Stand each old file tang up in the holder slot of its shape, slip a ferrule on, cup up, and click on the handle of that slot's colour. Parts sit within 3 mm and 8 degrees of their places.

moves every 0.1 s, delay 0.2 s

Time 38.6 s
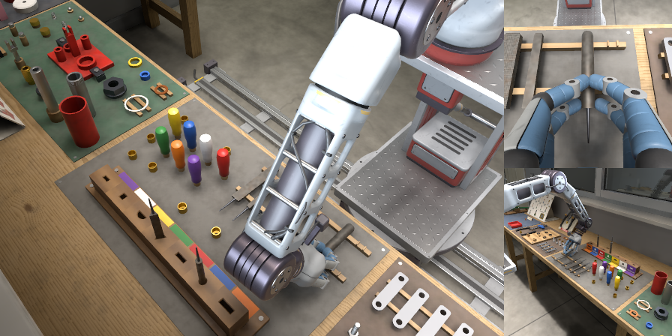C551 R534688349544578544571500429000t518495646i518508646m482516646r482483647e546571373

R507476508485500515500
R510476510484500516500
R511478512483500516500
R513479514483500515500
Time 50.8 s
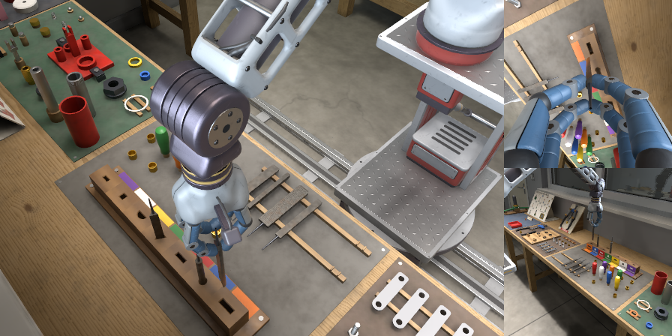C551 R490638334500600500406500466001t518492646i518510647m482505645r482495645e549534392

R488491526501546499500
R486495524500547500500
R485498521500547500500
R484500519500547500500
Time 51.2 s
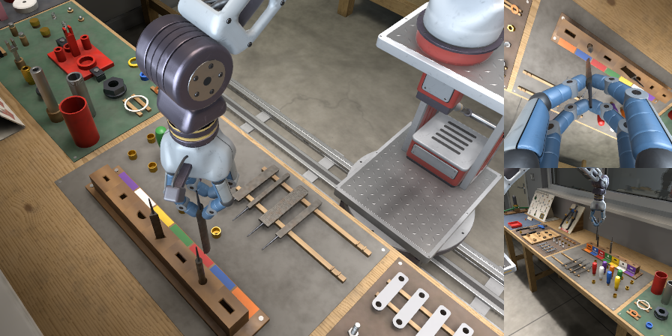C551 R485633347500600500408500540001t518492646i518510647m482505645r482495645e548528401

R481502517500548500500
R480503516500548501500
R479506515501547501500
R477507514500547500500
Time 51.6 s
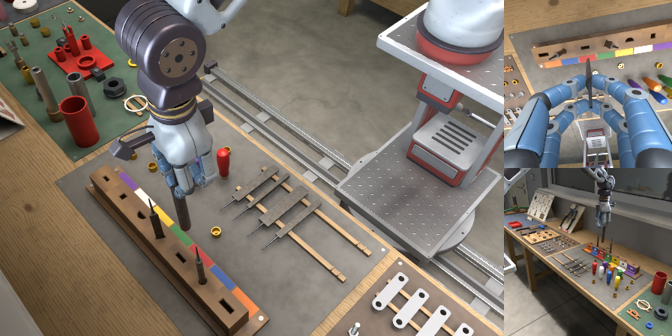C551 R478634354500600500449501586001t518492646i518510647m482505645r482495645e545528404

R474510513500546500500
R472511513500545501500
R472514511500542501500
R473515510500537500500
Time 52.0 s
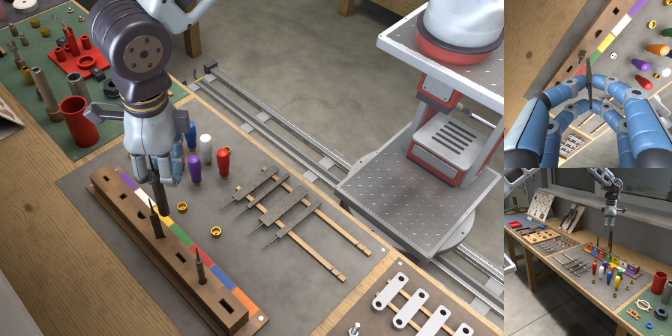C551 R467637360500600500516500599001t518492646i518510647m482505645r482495645e539533406

R477515508500530500500
R482512506500523501500
R487509503500516501500
R491507501500510500500
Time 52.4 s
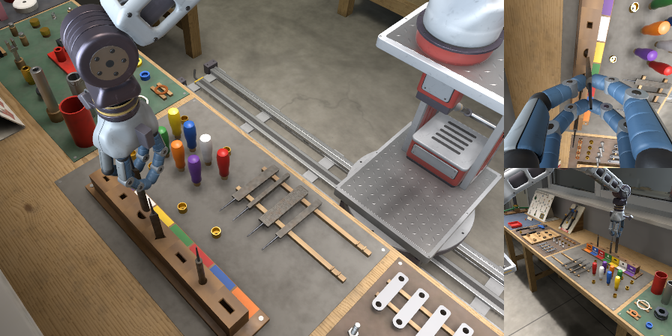C551 R456644364500600499562501578001t518492646i518510647m482505645r482495645e531542407

R496504500500505500500
R498501500
hold
hold
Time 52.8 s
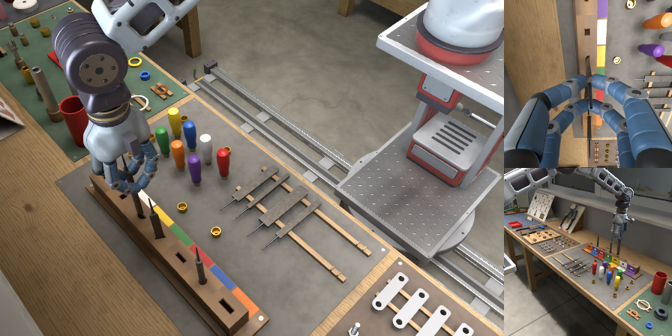C551 R453646364500600499572501569001t518492646i518510647m482505645r482495645e528547408

hold
R501501500
R501502499
R501503499t500516492i500473485
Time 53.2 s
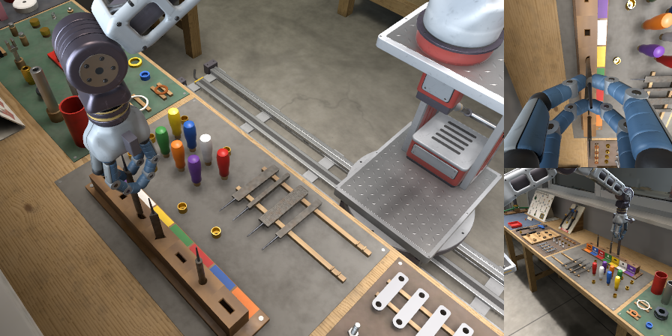C551 R453646364499600499572501569001t518492646i518510647m482505645r482495645e528547408

R501504499
R501506500
R501508499
R500507500
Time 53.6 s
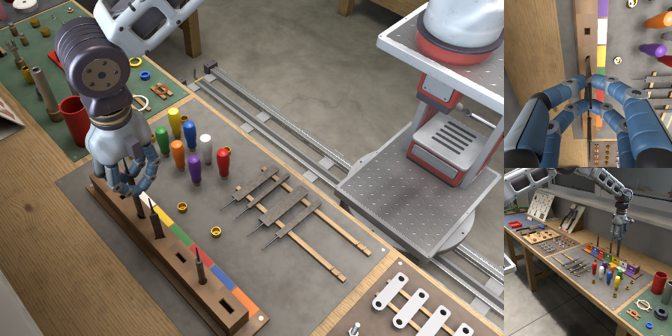C551 R453648364499600499572501569001t518492646i518510647m482505645r482495645e528547407

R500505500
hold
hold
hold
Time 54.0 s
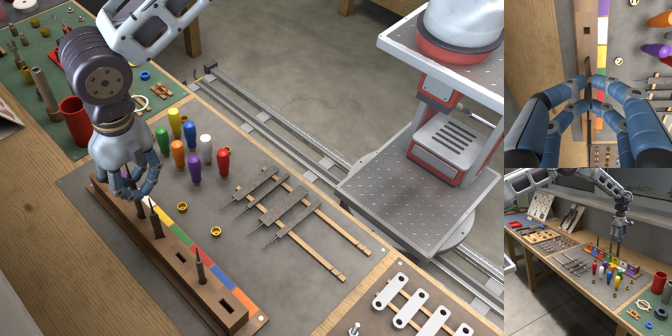C551 R454651364499600499572501569001t518492646i518510647m482505645r482495645e528549407

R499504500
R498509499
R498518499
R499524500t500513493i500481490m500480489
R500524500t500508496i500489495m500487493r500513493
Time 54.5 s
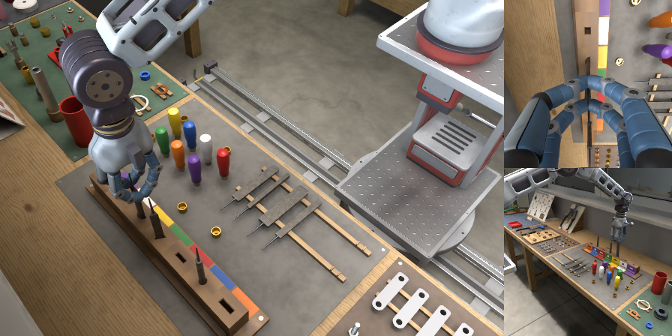C551 R453652364499600499572501569000t518496645i518504644m482505645r482495645e527550407

R502519499t500498499i500502501m500500499r500499499
Rt500490500i500512503m500510501r500489501
R502512498t500490501i500514505m500511502r500489501
Ri500517507
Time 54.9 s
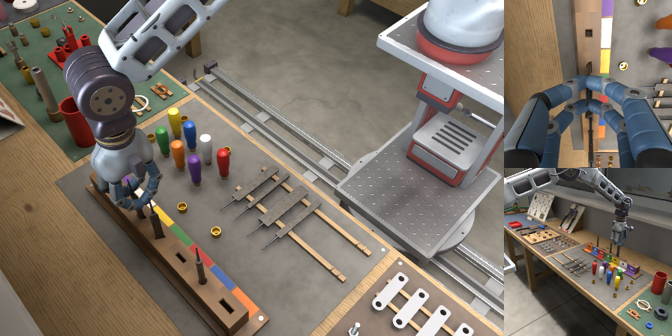C551 R452658364498600500572501569000t518493646i518504642m482506645r482494645e526554406

Ri500519509r500496501
Ri500521509
Ri500523510
Ri500525510
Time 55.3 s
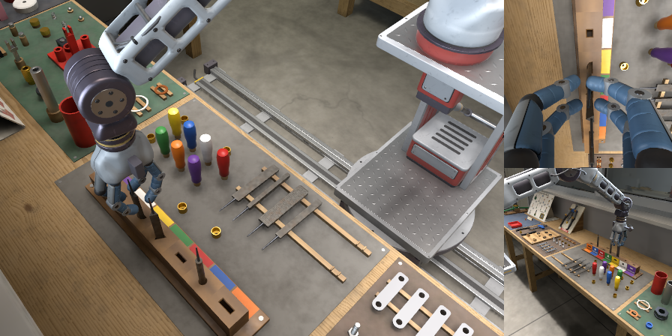C551 R452659364498600500572502569007t518483646i518506640m482516647r482484646e526554406

Ri500526511
Ri500528511
Ri500529510
Ri500530510
Ri500531509
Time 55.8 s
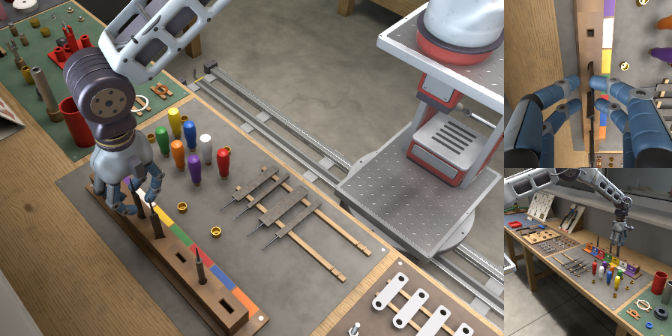C551 R452658363498600500572502570011t518483647i518510642m482517647r482483647e526554406

hold
Ri500532509
hold
Ri500533508
Ri500533508
R505510501i500534508
R505504501i500535508
R504492501
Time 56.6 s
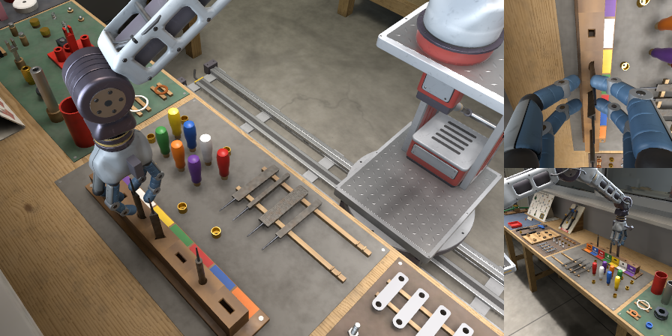C551 R452658363497600500572502570012t518483647i518511644m482517647r482483647e526554405

R500470501i500490498
R502463501500494500500i500476496
R506467501501485501500i500482496m500499500
R512478502502473503500t500501500i500529497
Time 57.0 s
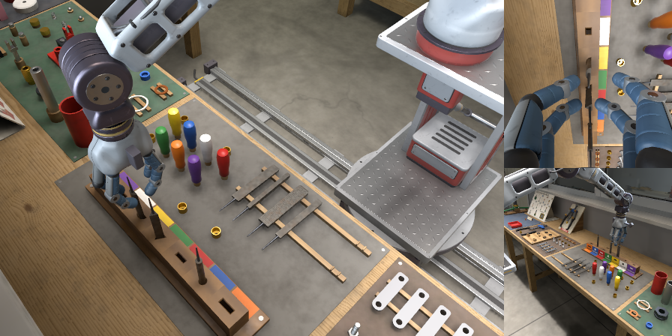C551 R453651364499600500571501570036t518483647i518535651m482517647r482483647e527551406

R518491503503462505500i500531498
R521501502503456506500i500521498
R521506502501454507500i500501498
R520509502500454507500i500493499
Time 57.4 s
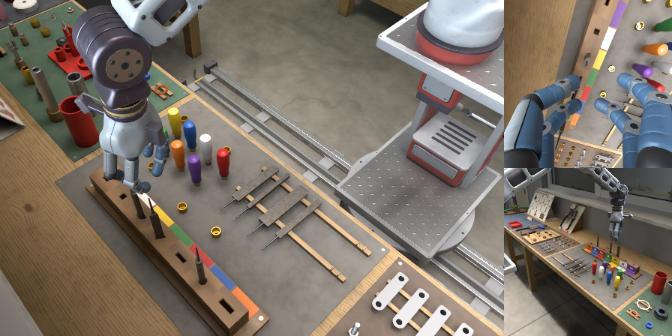C551 R459643365493600501533501594050t518483647i518549648m482516647r482483647e533540407

R520509502499454506500i500490500
R519509501499456506500i500489500
R517508502498460505500i500489500
R515507502497463504500i500489500
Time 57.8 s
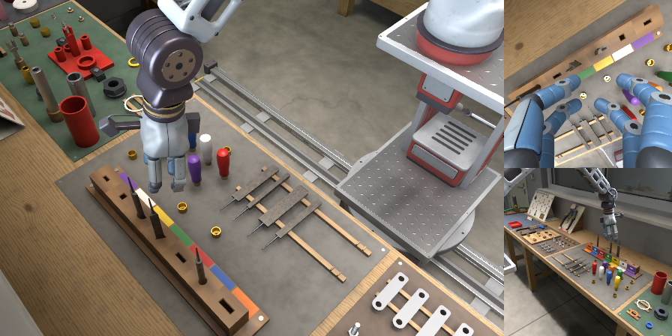C551 R467647365484599493465501594043t518484647i518543647m482516647r482483647e539530409

R514507503496465504500i500489500
R513507503496467503500i500488500
R513507503496468502500i500488500
R513507503496468502500r500501500
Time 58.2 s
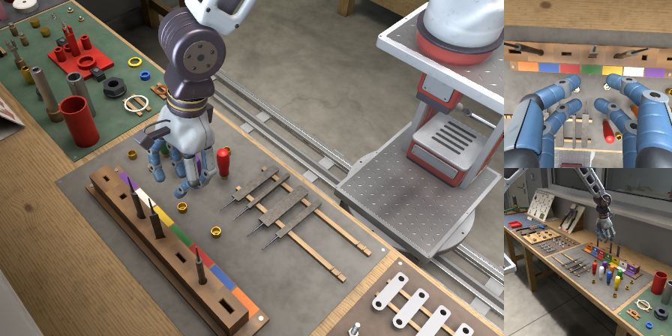C551 R475651366485597479418500558028t518484647i518528647m482516647r482483647e541525414

R513507504495467502500t500504499i500497498m500494498r500506498
R514508504495464501500t500501500i500495500m500501500r500501500
R514509505494461500500t500499500i500496500m500502500r500499500
R515509506494458499500
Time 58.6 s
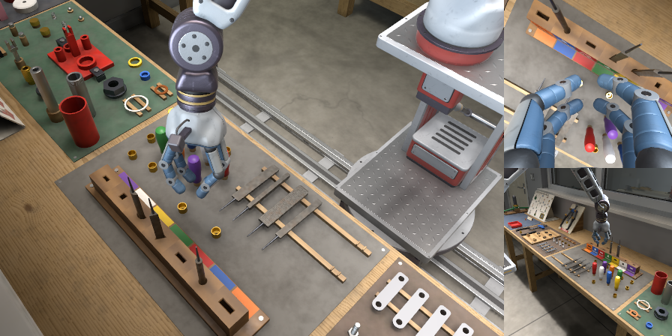C551 R481654367497595468401500512017t518486646i518519646m482513646r482486646e539526417

R516510507493456498500m500501500
R516512507493454497500
R516512509494453496500
R515512509495453495500
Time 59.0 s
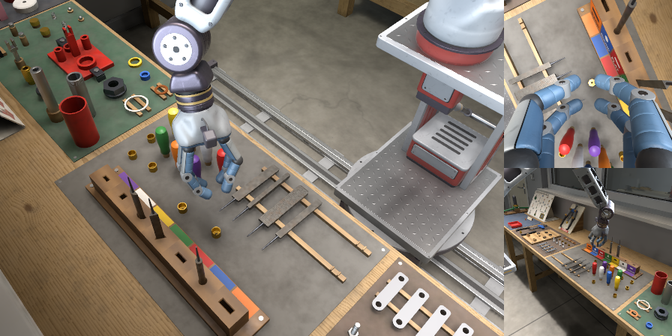C551 R487657369518591464410501457016t518484646i518516646m482516646r482484646e534530419

R514513509496453495500
R514515508497453494500
R514515508498454493500
R513516508499454493500
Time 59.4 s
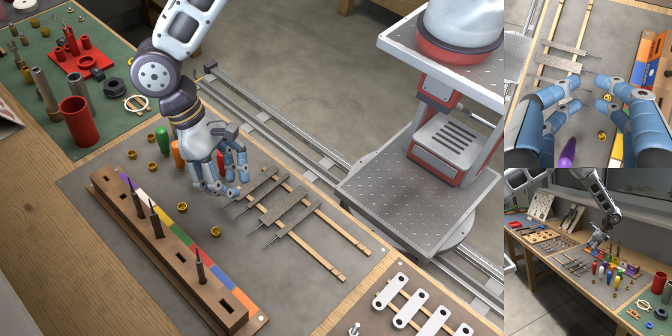C551 R495663374545587481460501409016t518484646i518516646m482516646r482484646e527541416

R514518508500454493500
R513521507501454493500
R512523506502456494500
R509520505503464495500
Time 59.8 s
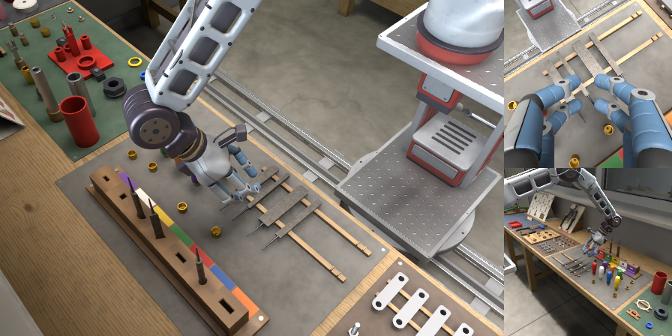C551 R501671379555581521536500407016t518484646i518516646m482516646r482484646e526558402

R506516503502475497500
R503510501501487499500
R501503500501495500500
R500500500
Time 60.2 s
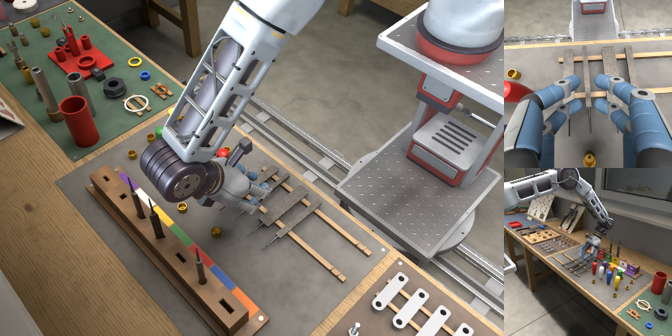C551 R504678381547577543568500427016t518484646i518516646m482516646r482484646e528564395

hold
hold
R500503500
R501507500
R501513501
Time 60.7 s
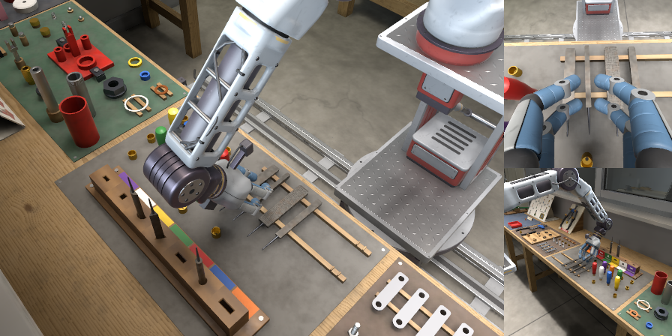C551 R504678381545577545570500428016t518484646i518516646m482516646r482484646e529565394

R501519501
R501518501t500503500i500497500m500497500r500503500
R501512500499499500500t500505500i500495500m500495500r500505500
R500506500
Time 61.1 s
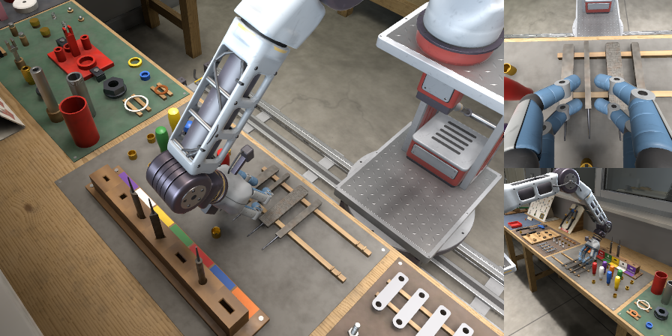C551 R504683382546577545570500428016t518484646i518516646m482516646r482484646e528569393

R500503500500500500500t500505500i500495500m500495500r500505500
Rt500505500i500495500m500495500r500505500
R500500500t500505500i500495500m500501500r500500499
Rt500505500i500495500m500501499r500500499
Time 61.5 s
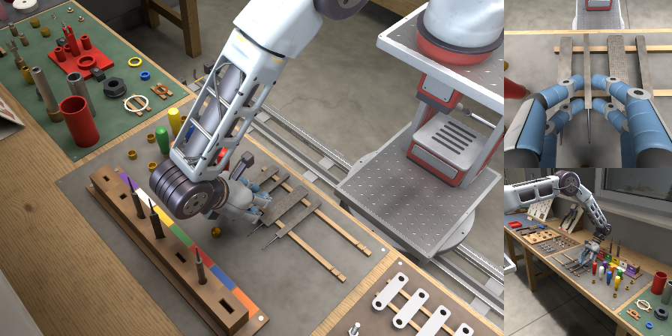C551 R504687382545577545570500429006t518489646i518511646m482512647r482488647e528571393

Rt500501499i500498499m500495498r500505498
Rt500504497i500492496m500488496r500512496
Rt500503498i500494496m500490497r500510497
Rt500502499i500496498m500492498r500507498
Ri500498499m500493498r500506498
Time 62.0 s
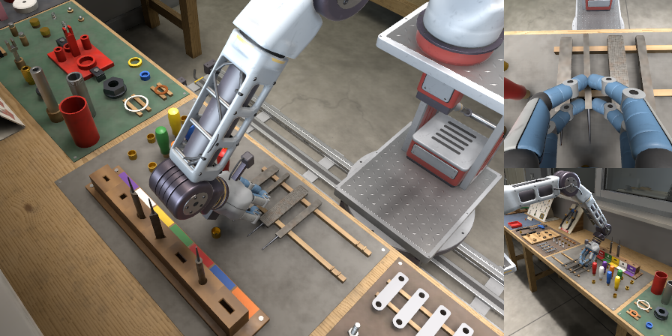C551 R504687382545577545570500429000t518494646i518506646m482511647r482490646e528571393

hold
R500499500
R500498500499500501500
R501494502496500504500
R503488503492500508500
R505482505488500512500
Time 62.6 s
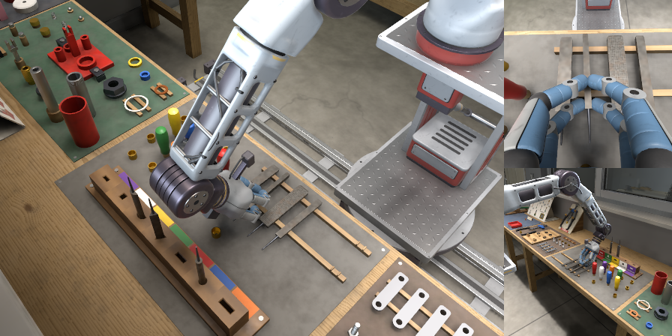C551 R504686382543579543570500429000t518493646i518507646m482511647r482489647e528568393

R507478507486500515500
R510477510485500516500
R512478511484500517500
R514480512485500517500
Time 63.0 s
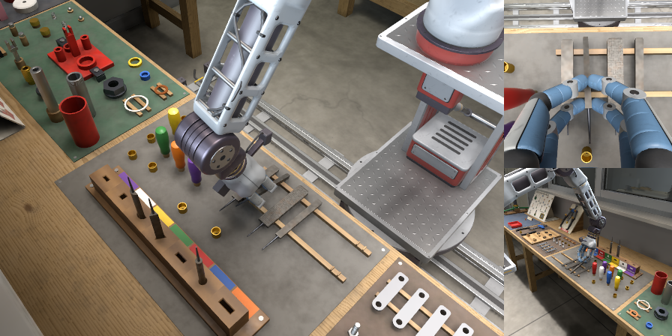C551 R506679384528592528570500429000t518493646i518507646m482511647r482489647e533550398

R516481513486500518500
R517484515486500518500
R519485516487499517500
R519488517486499516500
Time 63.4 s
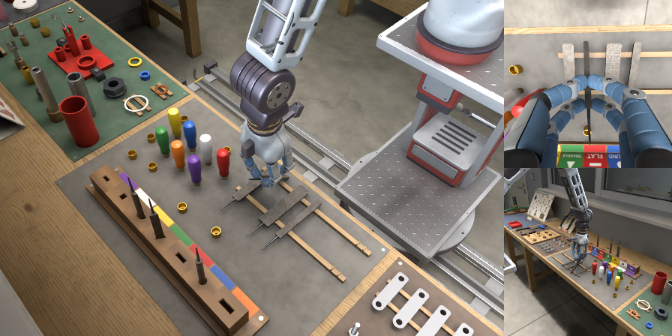C551 R512671389503600506570503429000t518493646i518507646m482511647r482489647e543527407

R519490518485499515500
R516491519485500513500
R513493516486500511500
R506492509488500508500
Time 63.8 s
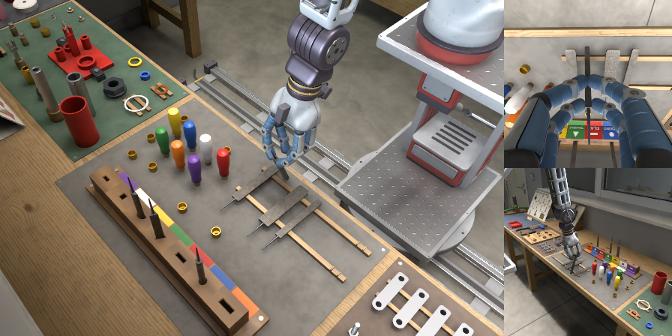C551 R520666396480597485570504429000t518493646i518507646m482511647r482489647e551515416

R498491500492500505500
R487489492495500504500
R477486484496500504500
R468484480495500504500
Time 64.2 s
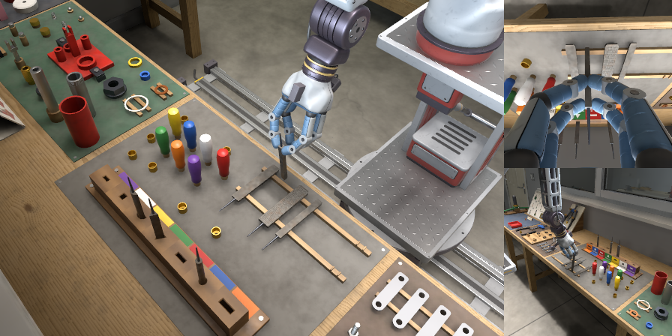C551 R521662398470591471570500428000t518493646i518507646m482511647r482489647e550513422

R460484477494500505500
R453485479494500506500
R448487481493500507500
R444489486493500508500
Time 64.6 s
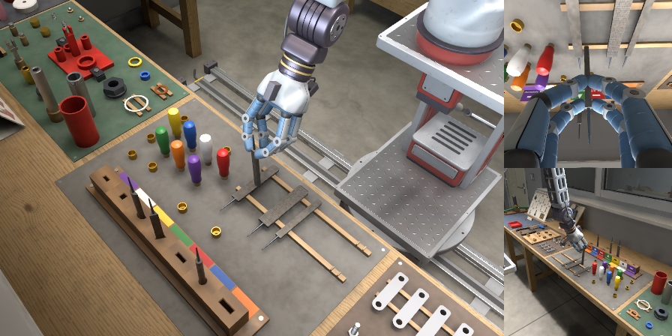C551 R505655389464586464570500428000t518493646i518507646m482511647r482489647e552511424

R442492490493501508500
R442494495492501508500
R441496498492500508500
R443497501493500507500
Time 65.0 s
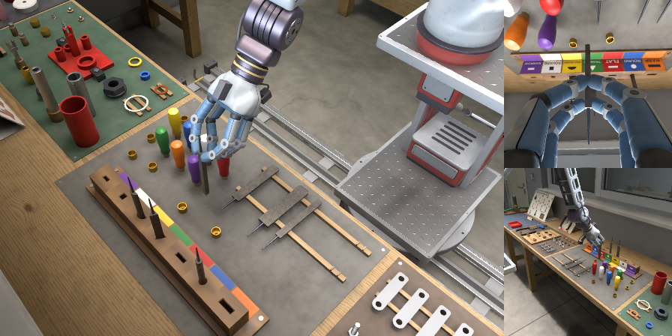C551 R481651383454577456569500428000t518493646i518507646m482511647r482489647e545516425

R446498503494500507500
R453499504495501506500
R461501503496501504500
R472501501497500503500
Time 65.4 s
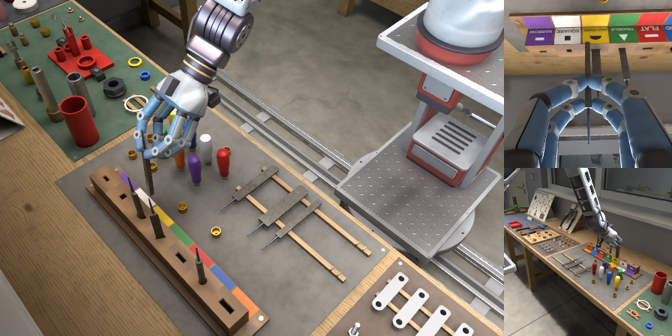C551 R456649383447568449570500428000t518493646i518507646m482511647r482489647e535525429

R482501501
R490500501
R494500500500501501500
hold
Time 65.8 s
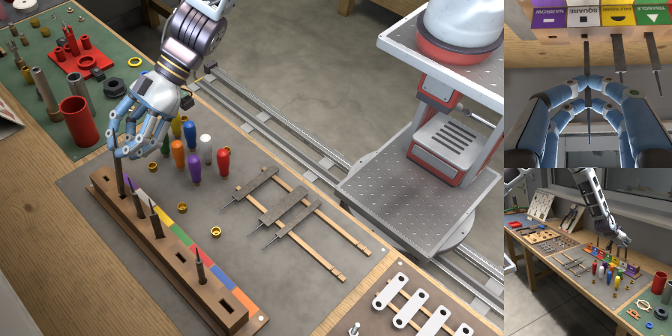C551 R445650384445564446570500428000t518493646i518507646m482511647r482489647e529531431

hold
hold
hold
hold
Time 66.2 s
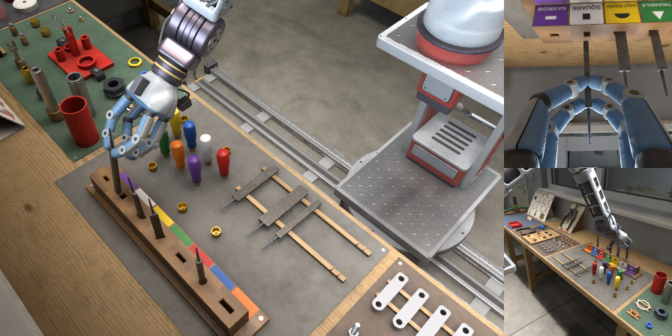C551 R444650384444564447569500428000t518493646i518507646m482511647r482489647e529532431

hold
hold
hold
hold
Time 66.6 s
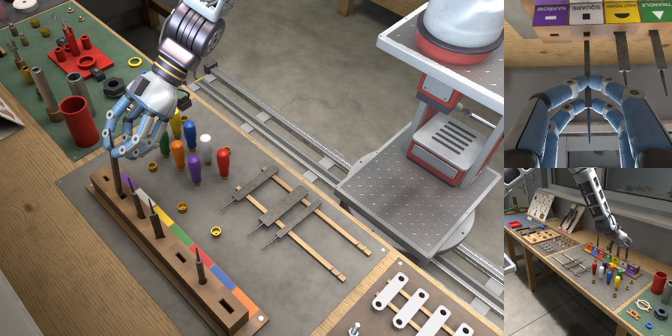C551 R445650384444564447569500428000t518493646i518507646m482511647r482489647e529531431

hold
hold
hold
hold
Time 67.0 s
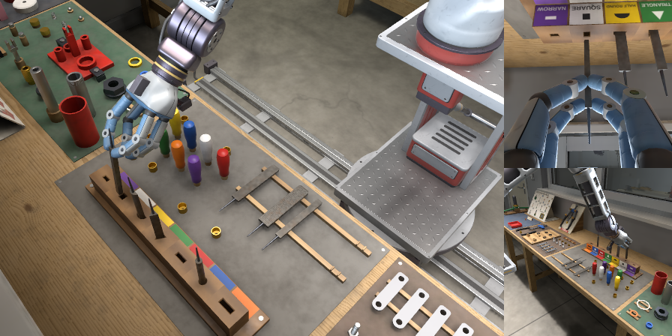C551 R445650384444564447569500428000t518493646i518507646m482511647r482489647e529531431

hold
hold
hold
hold
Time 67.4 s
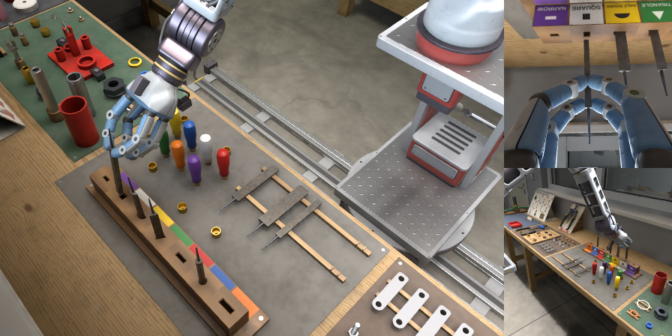C551 R445650384444564447569500428000t518493646i518507646m482511647r482489647e529531431

hold
hold
hold
hold
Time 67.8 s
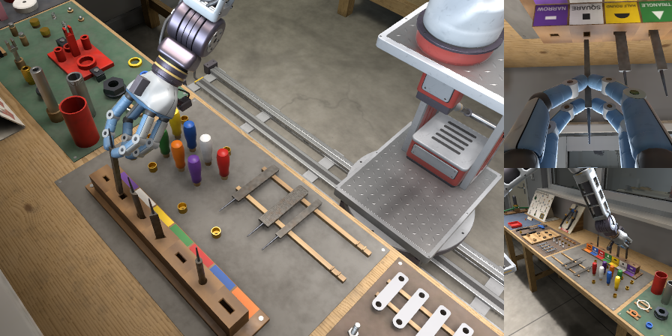C551 R445650384444564447569500428000t518493646i518507646m482511647r482489647e529531431

hold
R500501500500499500500
R501502500
R501503501500499500500
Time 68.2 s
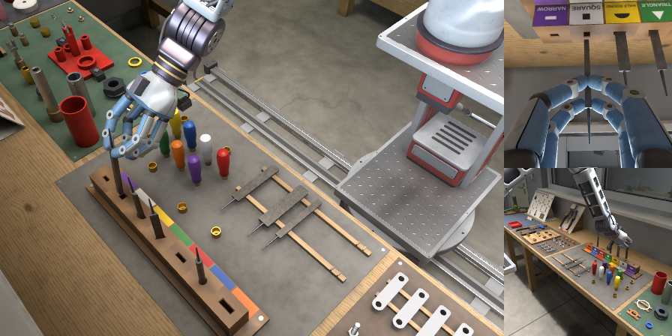C551 R445650384444564447569500428000t518493646i518507646m482511647r482489647e529531431

R501504501500498500500
R501507501
R501509501
R500508500
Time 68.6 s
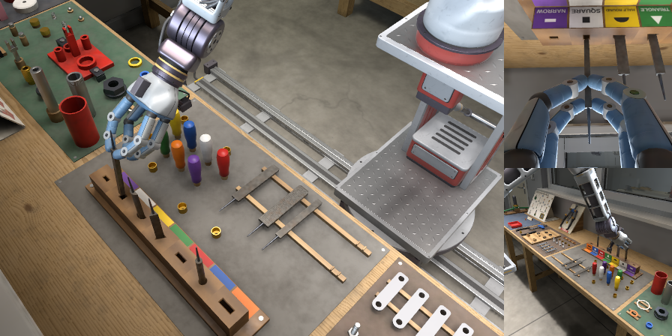C551 R445651384446564446571500429000t518493646i518507646m482511647r482489647e528532432

R500505500
hold
R500501500500499500500
hold
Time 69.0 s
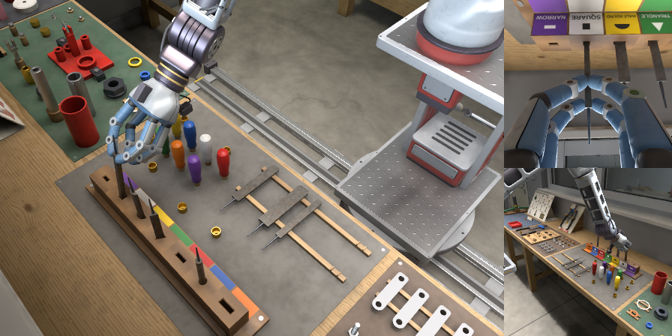C551 R445654384446564446571500429000t518493646i518507646m482511647r482489647e526535431

hold
hold
R499500499
R498501498
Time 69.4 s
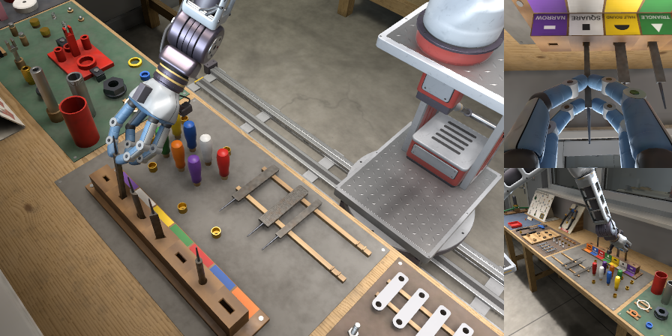C551 R445655384446564445571500430000t518493646i518507646m482511647r482489647e526535432

R497503496
R495504496
R495507496
R496510496
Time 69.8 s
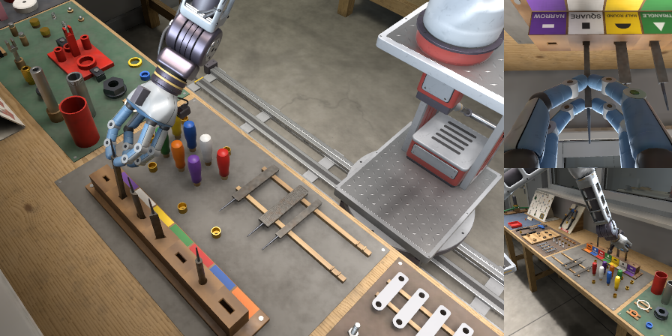C551 R444655383446564445571500430000t518493646i518507646m482511647r482489647e525536431

R497515497
R499520499t500501500
R500516500t500498500i500500499m500497498r500503498
R500509501t500493500i500506500m500502499r500497499
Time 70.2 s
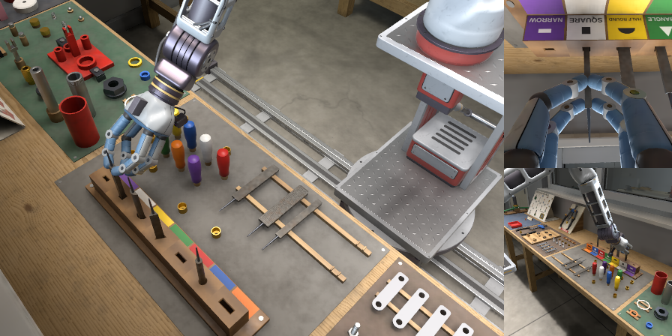C551 R442661381446564445571500430000t518493646i518507646m482511647r482489647e523540430

R500503501t500490501i500510501m500506500r500494500
Ri500510501m500507500r500494500
Rm500505500
Rt500498500
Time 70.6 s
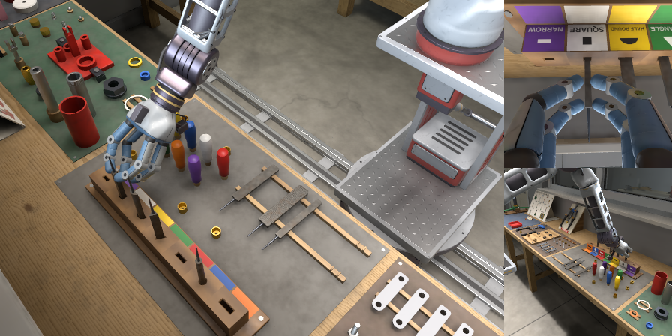C551 R442664382446564445571500430012t518485647i518513646m482514647r482485646e521544429

hold
hold
hold
hold
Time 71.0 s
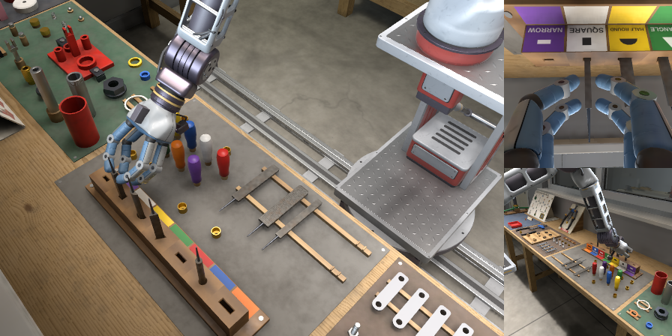C551 R442665382446564445571500430019t518482647i518518646m482518647r482482646e521544429

hold
hold
hold
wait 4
R504496503501501500500
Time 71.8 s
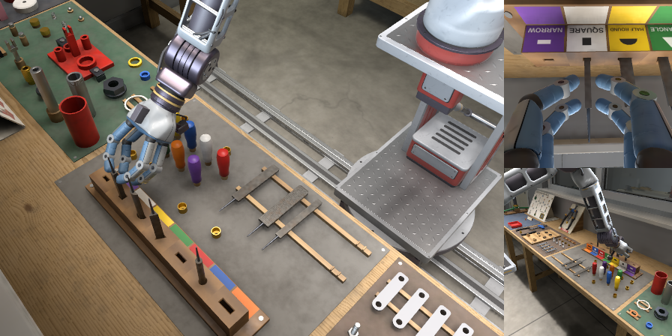C551 R442665382446564445571500430019t518482647i518518646m482518647r482482646e521544429

R512491507504501498500t500498500i500502500m500502500r500498500
R526487511513503495500t500496500i500504500m500504500r500496500
R538487513521505492500r500496500
R535491509519504491500
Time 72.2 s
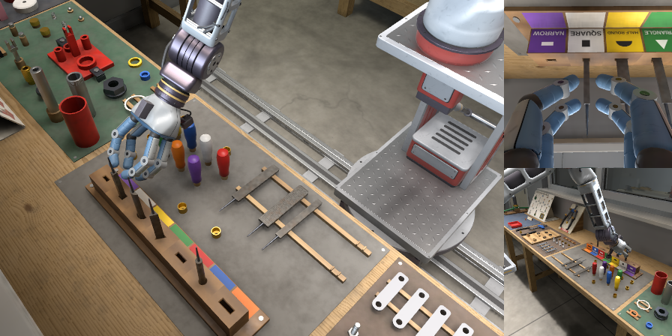C551 R446662384447568449570502429021t518481647i518519646m482519647r482481646e523541429

R523498504514503492500
R515502502512502493500
R515501500512502494500
R516501500511502494500
